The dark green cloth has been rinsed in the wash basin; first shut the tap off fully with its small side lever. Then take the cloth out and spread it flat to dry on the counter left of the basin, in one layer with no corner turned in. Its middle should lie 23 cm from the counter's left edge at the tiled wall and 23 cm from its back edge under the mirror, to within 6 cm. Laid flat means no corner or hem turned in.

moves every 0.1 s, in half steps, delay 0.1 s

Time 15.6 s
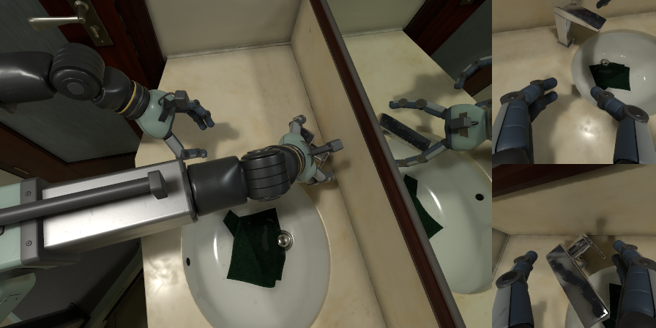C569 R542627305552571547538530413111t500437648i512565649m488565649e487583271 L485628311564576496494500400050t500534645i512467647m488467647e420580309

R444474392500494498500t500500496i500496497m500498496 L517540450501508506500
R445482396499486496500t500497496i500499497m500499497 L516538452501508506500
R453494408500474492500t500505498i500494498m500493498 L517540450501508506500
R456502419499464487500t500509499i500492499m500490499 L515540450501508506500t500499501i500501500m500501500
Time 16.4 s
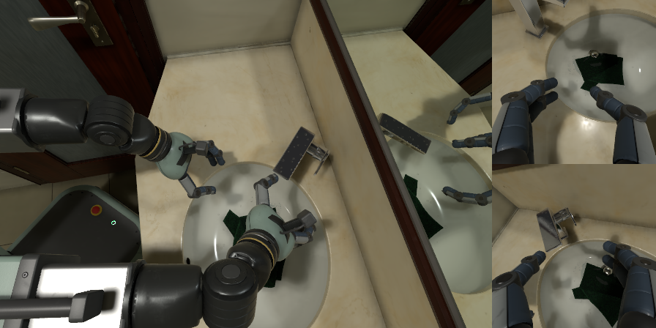C569 R527625276544567560562525426087t500447646i512551647m488551647e475582242 L490642294558581492486501401048t500533646i512468647m488468647e429589298

R467518437498452483500t500502500i500496500m500496500 L516542454501510506500
R467516437498452483500t500509500i500495500m500495500 L516544456501510506500
R467516437498452483500t500508500i500495500m500495500 L516546456505508507500
R467518437499452485500t500509500 L517548461507508506500
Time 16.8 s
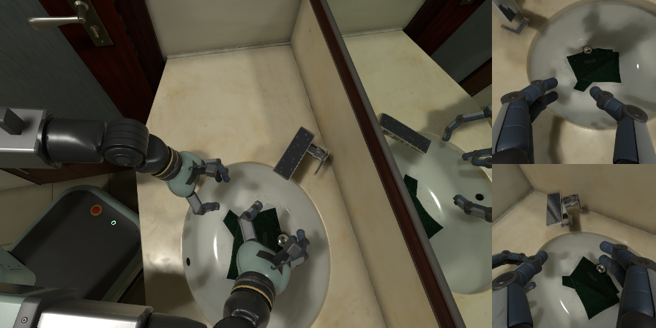C569 R522629266533564569581518445076t500453646i512546647m488546647e476586229 L493649287555583490480501402048t500533645i512468647m488468647e434594293

R467518437499452485500t500506500i500495500m500495500 L517548461509508506500
R467518437499452485500i500495500m500495500 L516550463509510506500t500499500i500501500m500501500
R467518437499452484500t500504500i500495500m500495500 L516550463511510506500
R466518439499452484500t500505500i500495500m500495500 L516550465511510506500
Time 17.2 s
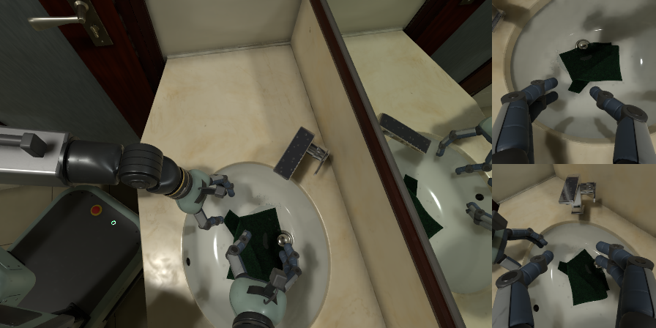C569 R516632256520562576594510468063t500460646i512540647m488540647e479590217 L496657281551585491476504403047t500533645i512468647m488468647e439600287

R466516439497452485500t500505500i500495500m500495500 L516552465511510506500
R470516442497454485500i500495500m500495500 L515550468509508506500
R476510458498466489500t500506499i500495500m500495500 L511536476507506504500
Rt500501500i500498500m500498500
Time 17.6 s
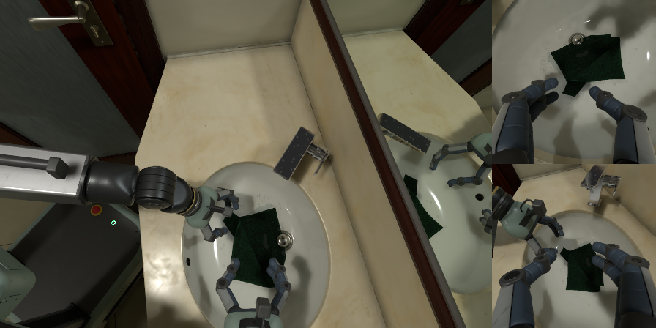C569 R511635246505562579600501493053t500465646i512535647m488535647e483593207 L498665275548588494471509405047t500532645i512468647m488468647e444606281

R493500492m500499500
hold
hold
hold
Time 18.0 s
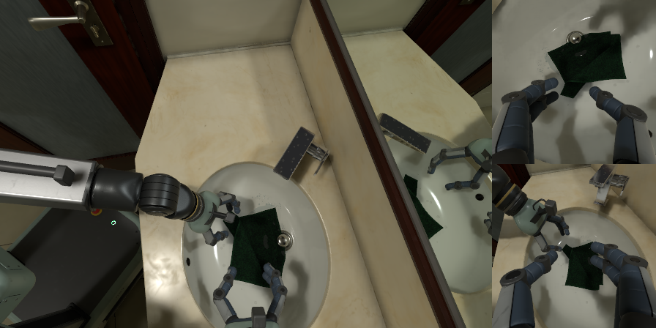C569 R510635244502561579600500498050t500466646i512533647m488533647e485594204 L499667274547588495470511405047t500532645i512468647m488468647e445608279

hold
hold
R499500504
hold
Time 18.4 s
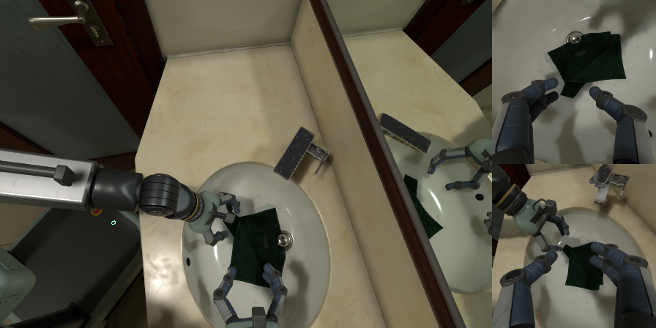C569 R510635244502561579600500498050t500466646i512533647m488533647e485594204 L499667274547588494470510405047t500532645i512468647m488468647e445608279

hold
R500498502
hold
hold
